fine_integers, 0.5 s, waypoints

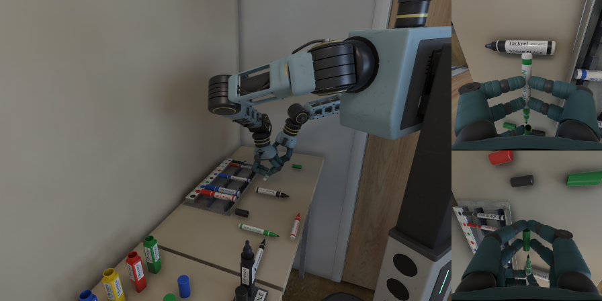R 483 6 70, 28 18 -94, -79 -52 -33, 0, tips 19 -6 131, 19 7 130, -19 12 131, -19 -13 131. L 411 110 51, -18 -12 -98, 81 55 -22, 2, tips 19 9 107, 19 -9 107, -19 -9 107, -19 9 107. Base. Camera -323 719 576, 80 -45 -40, -51 -86 -4
48327,610,6964,-24950,13426,-2307,0,1856,-613,13058,1857,717,12997,-1857,1184,13093,-1857,-1330,13115,41093,10952,5086,-14187,-26716,2923,187,1855,898,10678,1857,-909,10703,-1857,-903,10732,-1857,891,10722,0,0,0

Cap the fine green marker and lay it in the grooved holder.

48262,848,6986,-24985,13314,-2339,71,1856,-530,12907,1857,476,12889,-1857,634,12884,-1857,-757,12907,41479,10947,5069,-14230,-26739,2881,0,1855,-673,9014,1857,1368,7859,-1857,1492,7770,-1857,-1445,7847,-5,-3,-7
